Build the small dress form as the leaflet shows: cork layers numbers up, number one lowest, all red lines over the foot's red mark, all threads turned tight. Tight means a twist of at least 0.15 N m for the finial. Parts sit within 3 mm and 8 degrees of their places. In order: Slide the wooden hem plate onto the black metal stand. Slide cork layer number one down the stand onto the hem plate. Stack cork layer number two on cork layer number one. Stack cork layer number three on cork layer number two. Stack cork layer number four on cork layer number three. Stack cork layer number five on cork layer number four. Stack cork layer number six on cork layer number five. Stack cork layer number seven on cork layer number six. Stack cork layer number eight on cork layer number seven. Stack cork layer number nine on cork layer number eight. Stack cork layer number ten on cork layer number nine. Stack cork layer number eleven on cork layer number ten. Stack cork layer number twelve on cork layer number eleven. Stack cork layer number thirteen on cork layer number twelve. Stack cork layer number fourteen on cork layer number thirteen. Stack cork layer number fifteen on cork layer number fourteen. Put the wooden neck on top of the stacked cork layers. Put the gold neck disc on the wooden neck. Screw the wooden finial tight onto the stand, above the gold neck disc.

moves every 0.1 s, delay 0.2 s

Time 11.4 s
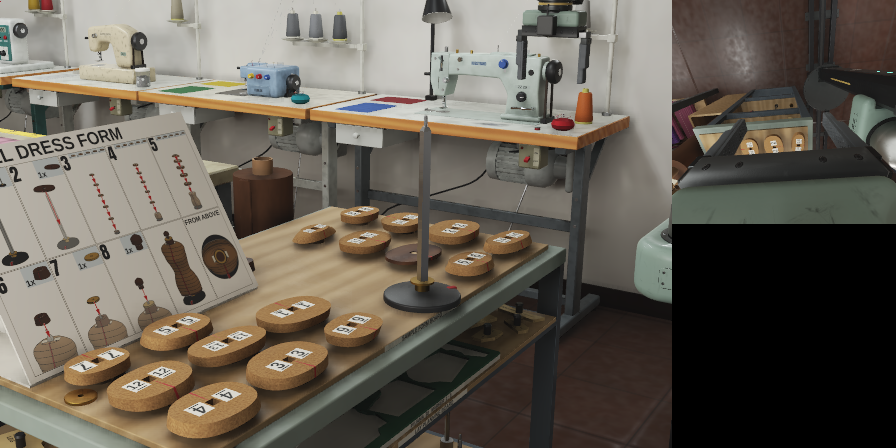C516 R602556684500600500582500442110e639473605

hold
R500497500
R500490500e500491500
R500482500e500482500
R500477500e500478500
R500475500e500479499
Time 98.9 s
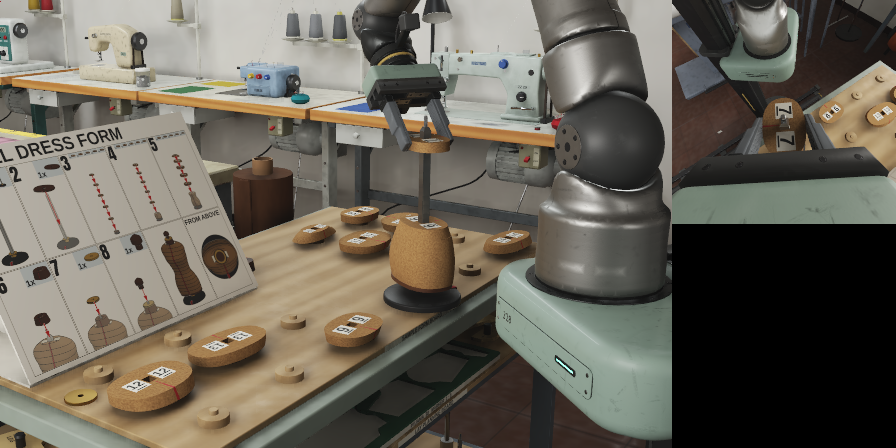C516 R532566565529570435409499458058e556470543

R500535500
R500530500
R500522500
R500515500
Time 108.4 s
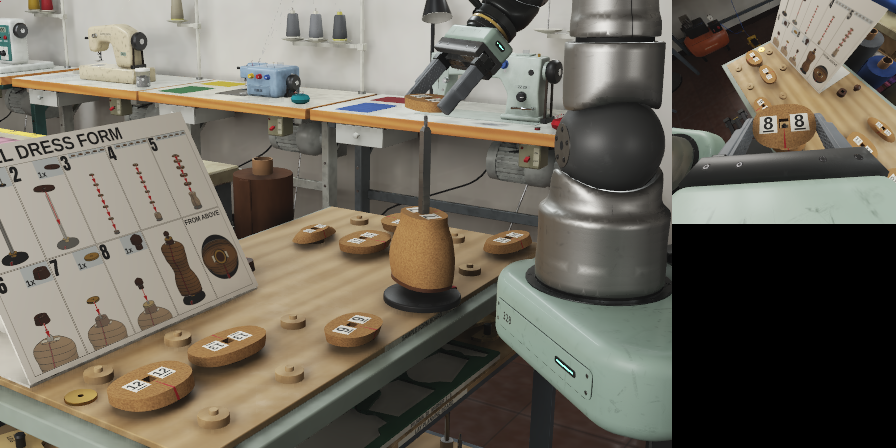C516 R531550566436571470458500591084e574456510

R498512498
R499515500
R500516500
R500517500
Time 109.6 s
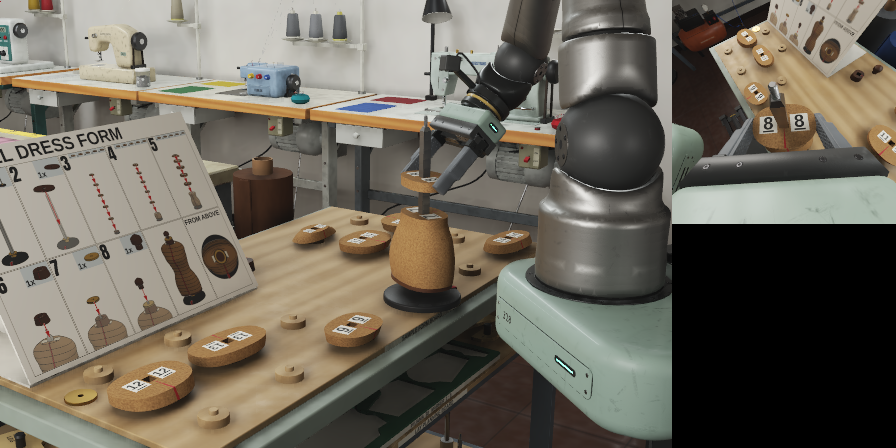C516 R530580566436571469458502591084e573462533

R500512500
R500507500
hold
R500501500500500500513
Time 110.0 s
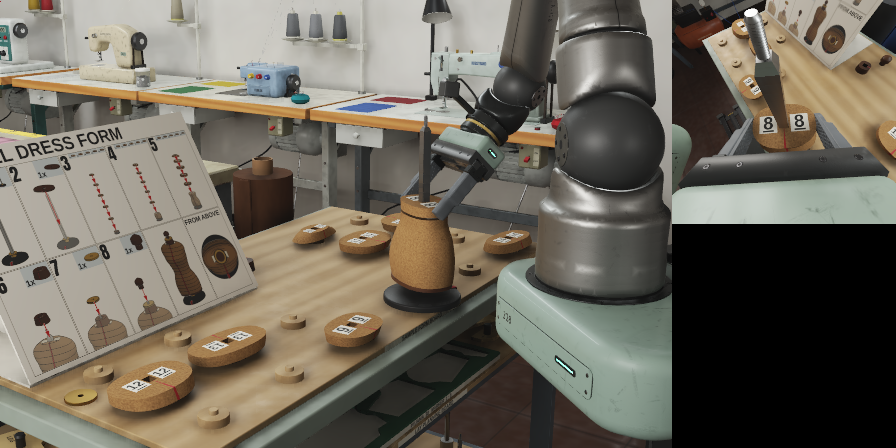C516 R530588566436571470458501591084e573466541

hold
hold
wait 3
R504495501
R509489503
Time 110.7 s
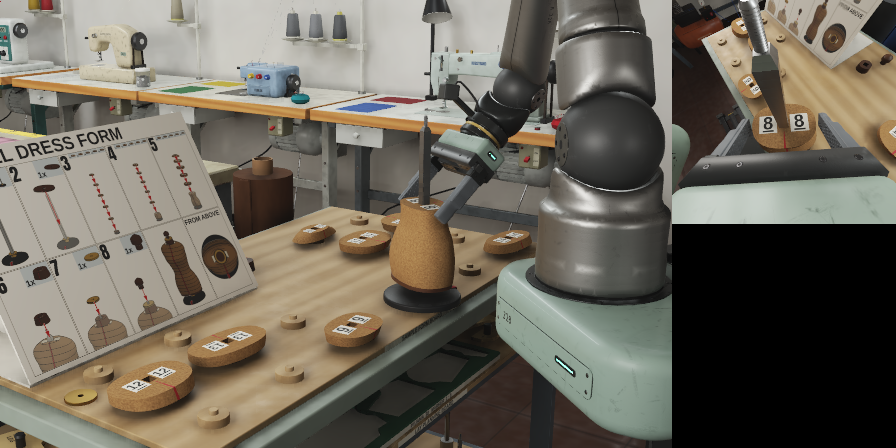C516 R530588566437571470458501591097e573466542

R513485506
R515483506499499500500
R510481503500494499500
R502479498501488499500
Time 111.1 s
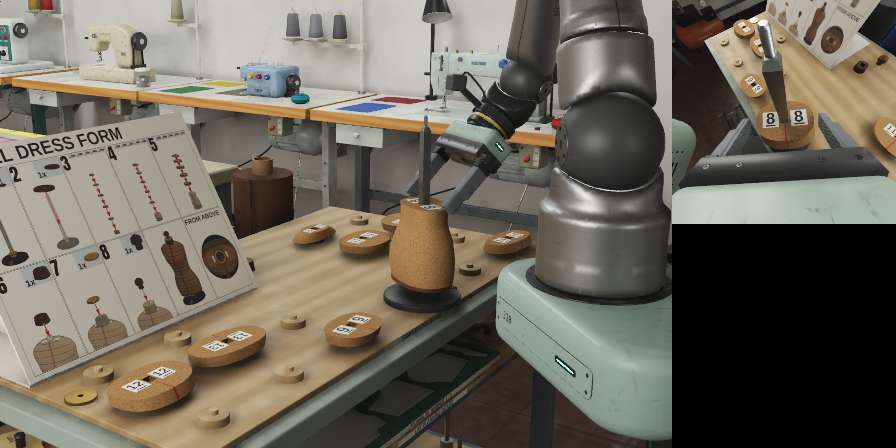C516 R533584567437571470458501591097e574465539

R492475491501481499500
R484472485501475498500
R478472483502472497500
R476474482502471498500
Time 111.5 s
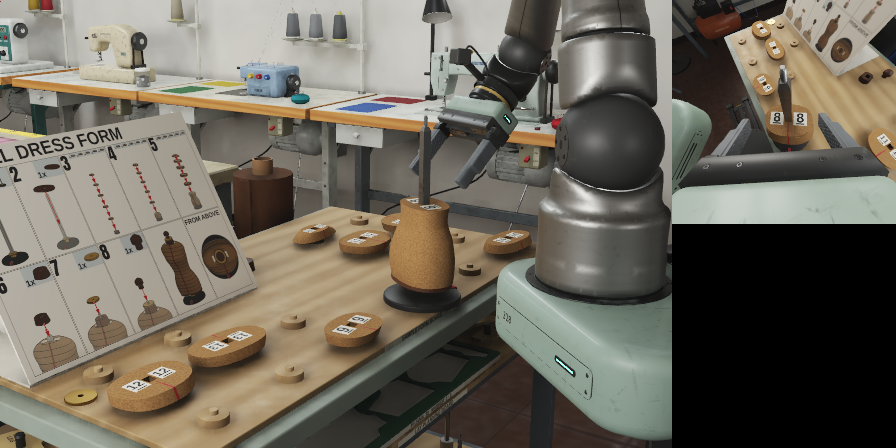C516 R535574566444572460443501582097e573462533

R476477480502470499500
R476481480502470499500e491500496
R476487480502469499500
R477493480501469500503
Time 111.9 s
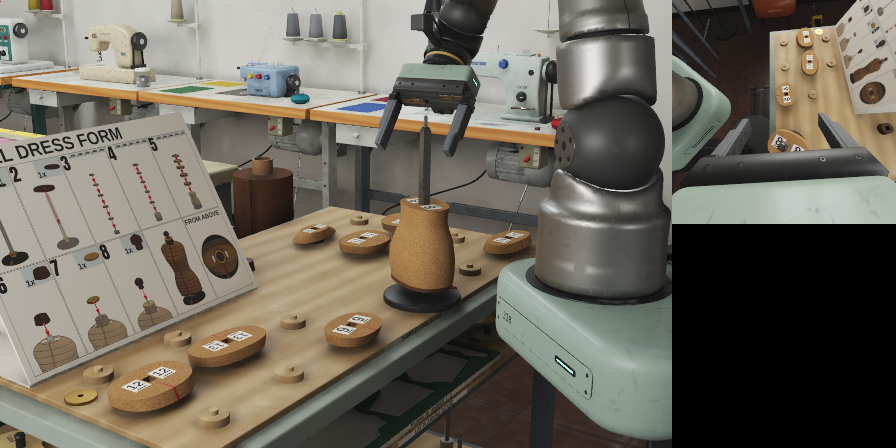C516 R525563558468576443413501550097e567460527

R477502479500469501500
R480511479500469501500
R483520480499470500500
R485528480499471500500
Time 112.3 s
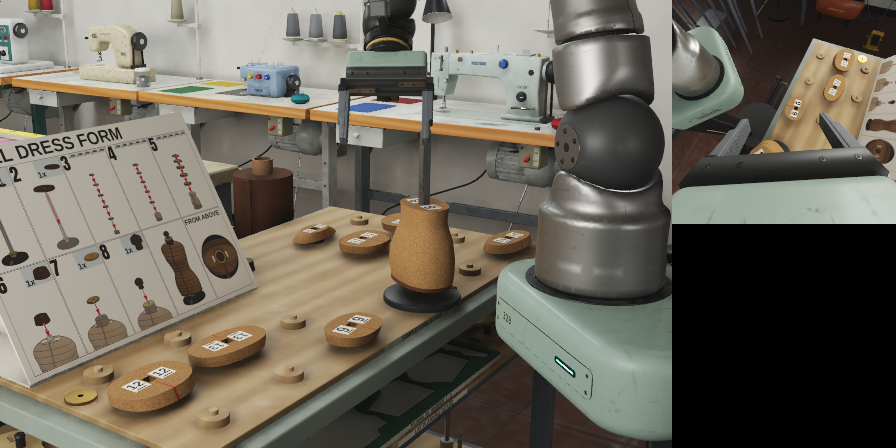C516 R515560549498577436400501505100e561462529

R487535482498472500500
R489539483497473499500
R490542484498473499500e467525523
R492544484498474499500
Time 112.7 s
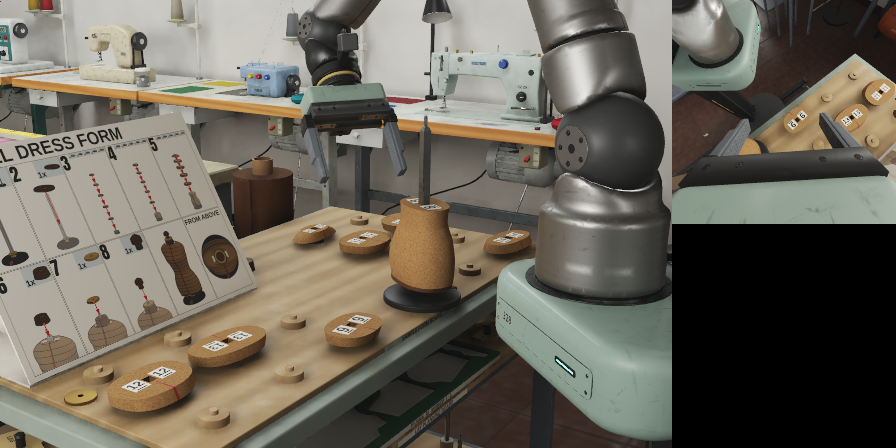C516 R508572540526576440408501460100e549468536

R493544485498476499500
R493543487498477498500
R494538489499481498500
R496531492499486499500
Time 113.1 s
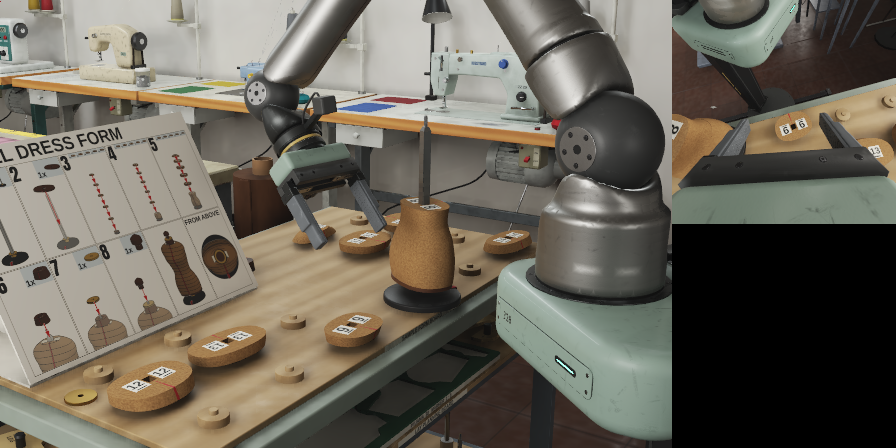C516 R504591533550573453431500428100e533480545

R498521495500491500500
R499514498500495500500
R499507499
hold
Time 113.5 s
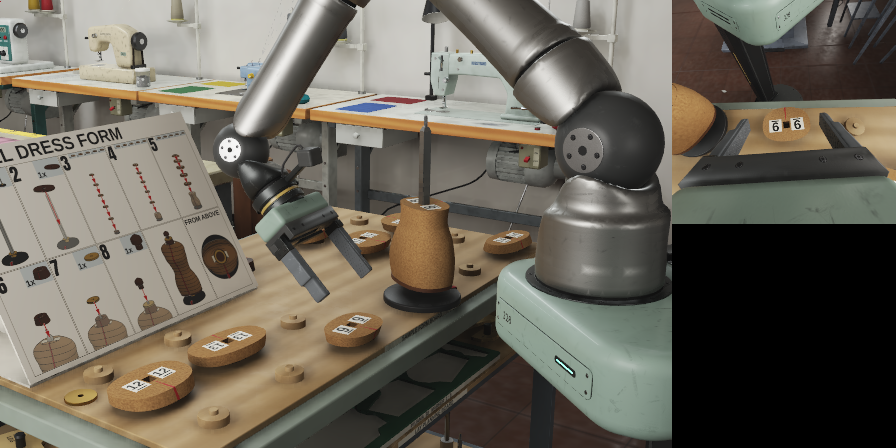C516 R502605529561571464449500414100e521490546

hold
hold
hold
R504504498
R507509496
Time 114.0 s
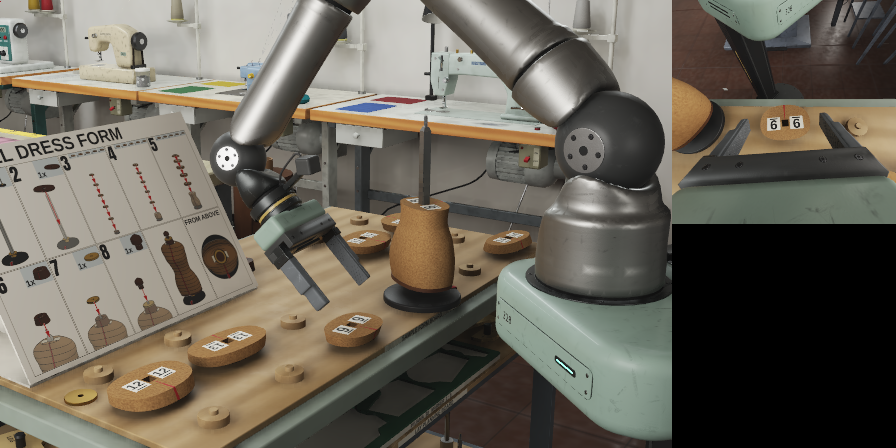C516 R502606529562571465451500413100e519492546

R509517495
R509522494e495512508
R507521496
R503517498
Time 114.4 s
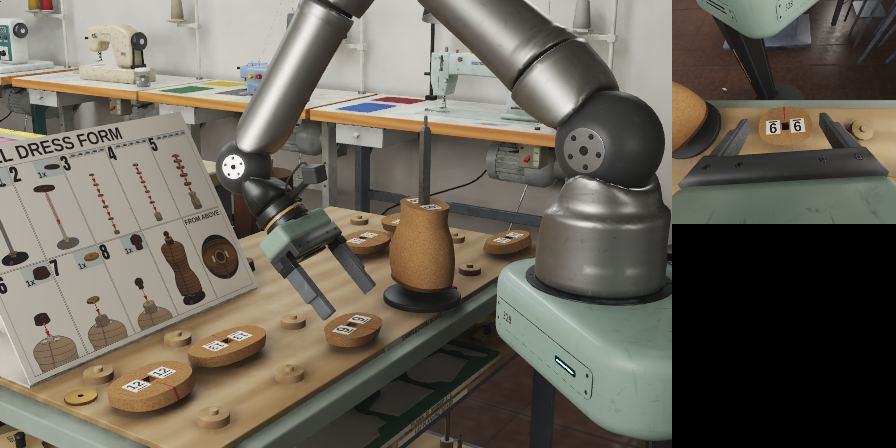C516 R505610528562571465451500413100e518493547

R501513499
R500508500
R500504500
R500501500500500500483
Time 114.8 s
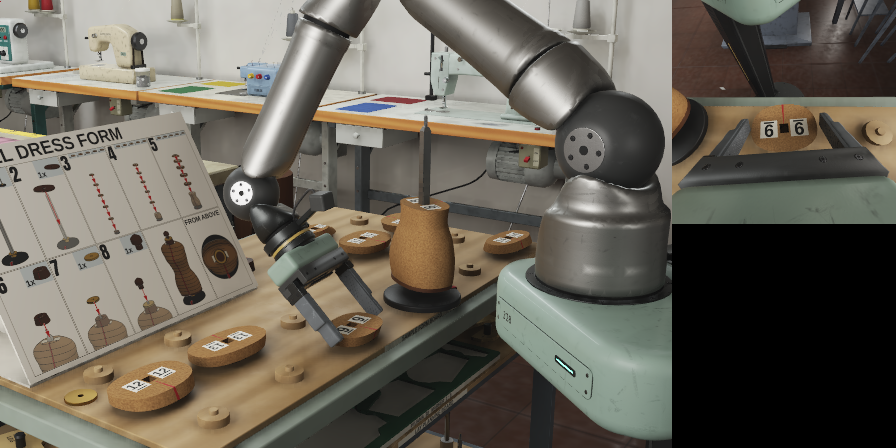C516 R507618527562570465451500413100e516499550

hold
hold
hold
R500499500500500500492
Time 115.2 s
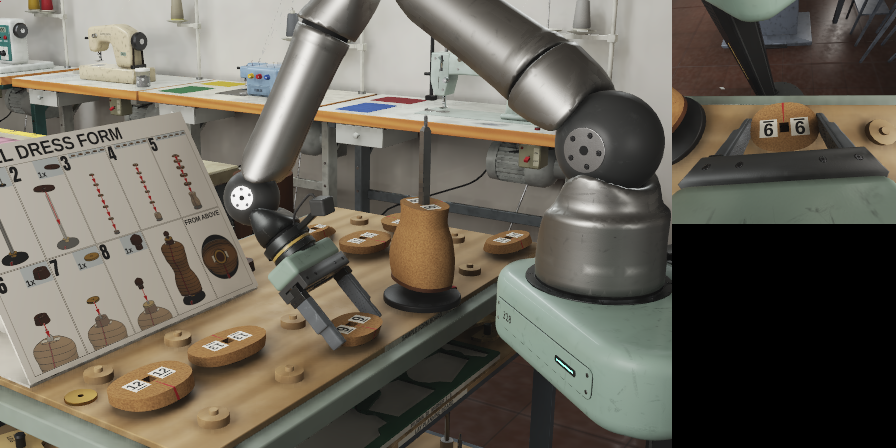C516 R507619527562570465451500413090e515499550

R500493500
R500485500
R501471502500499500500
R502459505500496500500
R505449511500492499500
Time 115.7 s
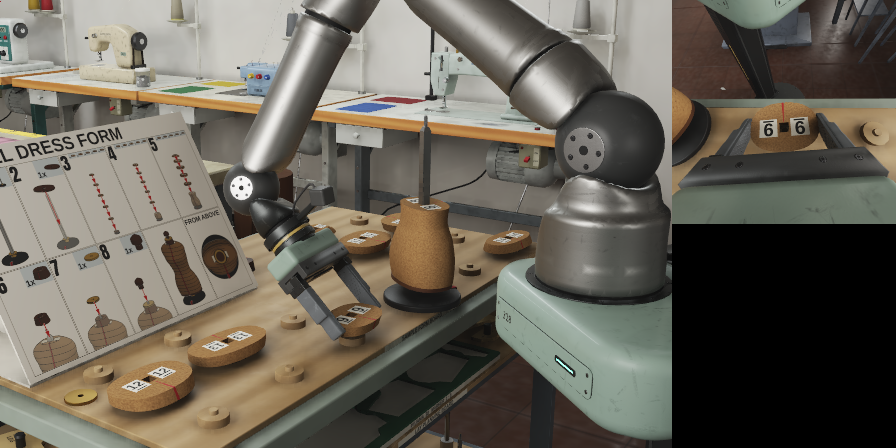C516 R507614527562570465451500413090e517497549

R508444518499487498500e526468484
R510443522499484498500e527470484
R510443523499484498500
R510444524500483498500
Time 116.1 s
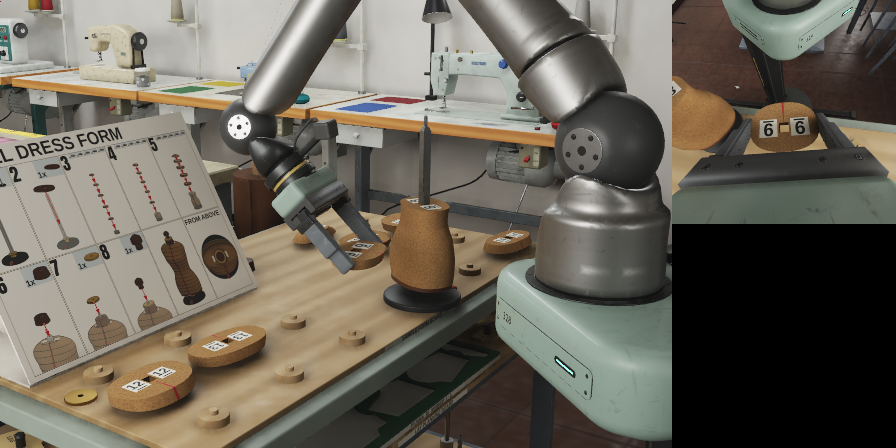C516 R509592533566570474464500407090e526483542

R511444525500482498500
R511445526500482498500
R512446527500482498500
R516449529500481498500
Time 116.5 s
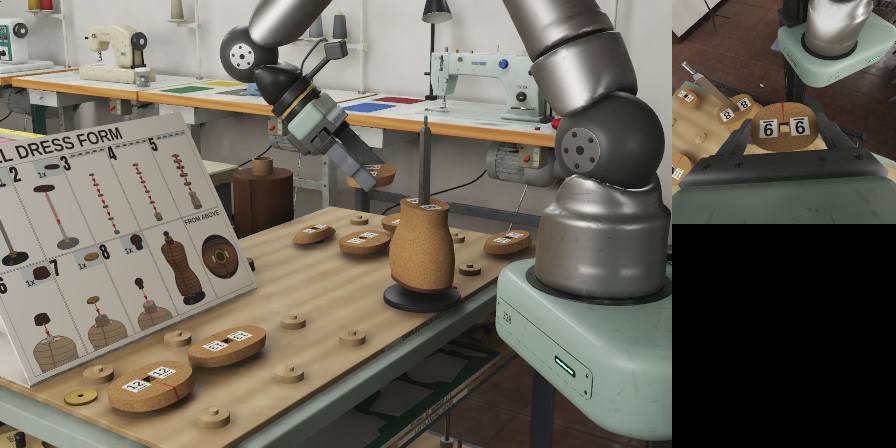C516 R514567543572569492489500401090e538470533

R519455531500480499500
R523470531500481500500
R525486529500482501500
R525501524500484501500
